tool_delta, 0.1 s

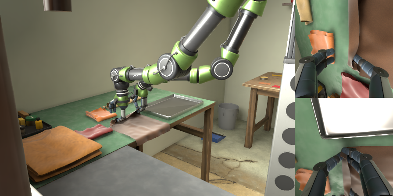R -53 500 1367, -11 99 10, 73 14 -67, 0, tips 0 -5 146, 12 3 147, -12 5 148. L -170 490 1259, -34 84 42, 53 54 -66, 46, tips 0 32 145, 12 -31 147, -12 -31 146. Base. Camera 534, 0 30 95, 100 1 0

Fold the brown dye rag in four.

Rt500519489i500485493m500483492 L494502503506497496499t500500500i500500500m500500500 B500500500
